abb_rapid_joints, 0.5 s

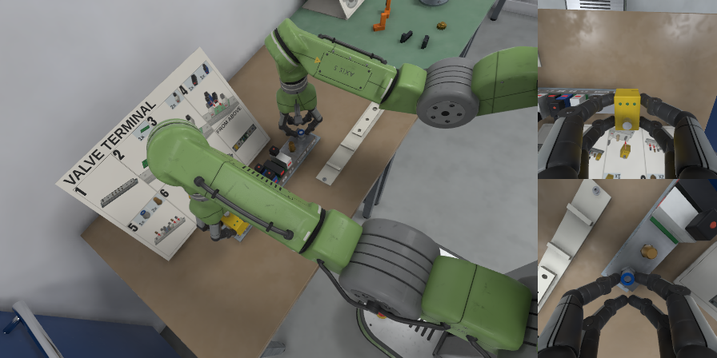R joints -17 22 24 64 125 142 100, 567 -46 55, 0 0 -100, 75 66 0, 16, tips 18 -16 145, 18 16 146, -18 8 146, -18 -7 146. L joints 9 -11 82 41 119 149 21, 512 263 133, 0 0 -100, -1 100 0, 28, tips 19 21 146, 18 -22 145, -18 -22 146, -18 22 146. Torso joints 747. Base. Camera 228 330 699, 42 -28 -86, -77 -61 -18
T_ROB_R: MoveAbsJ [-17.3,22.1,23.9,64.0,124.6,142.1,100.5], vmax, fine, tool0;
T_ROB_R: g_MoveTo 16.0;
T_ROB_R: Set_thumb [18.3,-15.6,145.0];
T_ROB_R: Set_index [18.4,16.4,146.2];
T_ROB_R: Set_middle [-18.4,7.9,145.7];
T_ROB_R: Set_ring [-18.4,-6.7,146.2];
T_ROB_L: MoveAbsJ [8.7,-10.7,82.3,41.5,119.2,148.8,21.3], vmax, fine, tool0;
T_ROB_L: g_MoveTo 27.6;
T_ROB_L: Set_thumb [19.1,21.3,146.0];
T_ROB_L: Set_index [18.4,-22.3,145.5];
T_ROB_L: Set_middle [-18.4,-21.7,145.6];
T_ROB_L: Set_ring [-18.4,21.8,145.6];
Set_torso [747.4];
Set_base [0.0,0.0,0.0];

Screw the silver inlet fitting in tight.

T_ROB_R: MoveAbsJ [-18.0,22.2,27.1,59.2,127.2,138.7,68.1], vmax, fine, tool0;
T_ROB_R: g_MoveTo 15.3;
T_ROB_R: Set_thumb [18.3,-14.8,145.0];
T_ROB_R: Set_index [18.4,16.6,145.3];
T_ROB_R: Set_middle [-18.4,10.9,145.5];
T_ROB_R: Set_ring [-18.4,-9.7,146.0];
T_ROB_L: MoveAbsJ [8.7,-10.8,82.4,41.5,119.1,148.9,21.2], vmax, fine, tool0;
T_ROB_L: g_MoveTo 12.5;
T_ROB_L: Set_thumb [19.3,-0.5,137.0];
T_ROB_L: Set_index [17.4,8.9,131.5];
T_ROB_L: Set_middle [-19.4,9.2,131.6];
T_ROB_L: Set_ring [-19.4,-9.2,130.6];
Set_base [0.0,0.1,0.0];
